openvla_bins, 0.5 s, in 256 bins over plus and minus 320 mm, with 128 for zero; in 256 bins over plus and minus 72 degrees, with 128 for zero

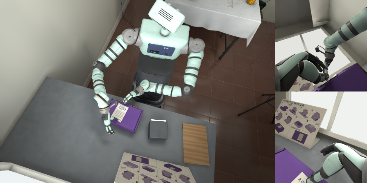R -145 218 969, 44 56 70, -21 82 -53, 77, tips 13 -4 105, 18 85 105, 4 85 105. L -87 66 1033, -72 69 6, 12 4 99, 13, tips 13 -26 104, 18 -52 105, 4 -52 105. Base. Camera 1863, 6 -44 -90

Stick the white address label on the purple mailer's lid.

134 105 131 128 130 133 216 131 121 128 128 128 128 128 128 128 161 133 114 128 128 128 218 128 139 128 128 117 128 128 117 128 128 128 128
